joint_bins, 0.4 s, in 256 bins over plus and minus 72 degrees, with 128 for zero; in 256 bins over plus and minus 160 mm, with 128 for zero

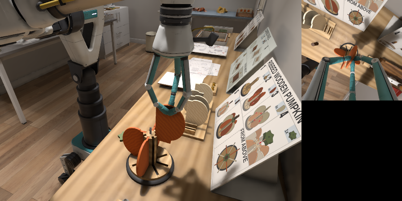R joints 111 51 -92 75 -83 102 -70, 612 -307 1028, 1 0 -100, 10 -100 0, 0, tips 0 -7 198, 4 5 198, -3 5 197. Torso joints 280. Camera 757 -675 1303, -40 75 -53, 88 48 1

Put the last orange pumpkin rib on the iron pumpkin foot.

118 130 127 132 125 119 129 74 128 128 128 128 128 128 128 128 128 128
